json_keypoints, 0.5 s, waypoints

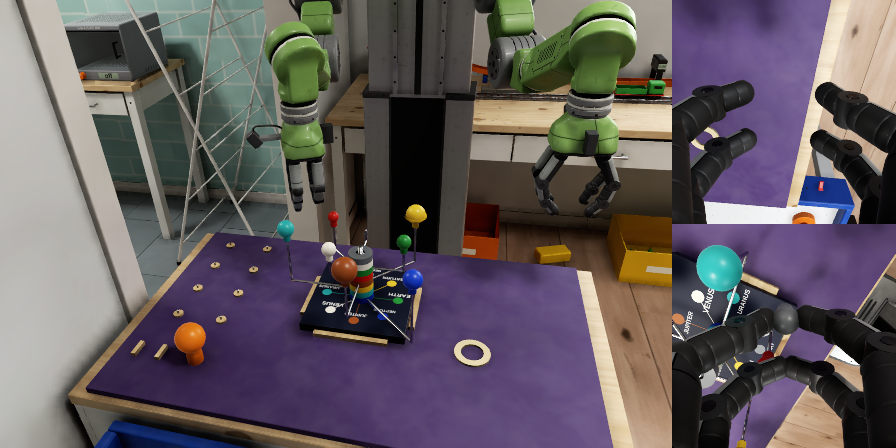R 433 -131 966, 0 -1 -100, -90 -44 0, 10, tips 18 -12 145, 18 15 146, -18 5 142, -18 -4 142. L 407 304 984, 0 0 -100, -11 99 0, 38, tips 19 27 146, 18 -27 146, -18 -27 146, -18 27 146. Base. Camera 1203 155 1408, -82 -25 -52, -26 96 -6
{"right": {"points": [432.6, -129.3, 1086.4, 446.5, -124.1, 966.3, 419.1, -137.5, 966.4], "thumb": [17.8, -11.7, 145.3], "index": [18.4, 14.8, 145.9], "middle": [-18.4, 5.3, 142.4], "ring": [-18.4, -3.7, 142.4]}, "left": {"points": [406.9, 303.8, 1104.1, 403.5, 332.9, 984.2, 409.9, 274.8, 984.1], "thumb": [18.6, 27.2, 146.3], "index": [18.4, -27.2, 146.4], "middle": [-18.4, -27.1, 146.1], "ring": [-18.4, 27.4, 146.4]}, "base": [0.0, 0.0, 0.000]}

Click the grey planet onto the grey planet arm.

{"right": {"points": [435.2, -14.1, 1099.5, 444.2, -10.0, 979.5, 426.2, -18.8, 979.5], "thumb": [17.9, 22.9, 121.6], "index": [18.4, -34.3, 107.9], "middle": [-18.4, -33.7, 110.5], "ring": [-18.4, 35.0, 110.5]}, "left": {"points": [406.9, 304.5, 1103.9, 403.6, 333.3, 983.9, 409.9, 275.5, 983.9], "thumb": [18.6, 26.7, 146.2], "index": [18.4, -27.3, 146.3], "middle": [-18.4, -26.4, 146.0], "ring": [-18.4, 26.7, 146.3]}, "base": [-0.1, 0.0, 0.000]}
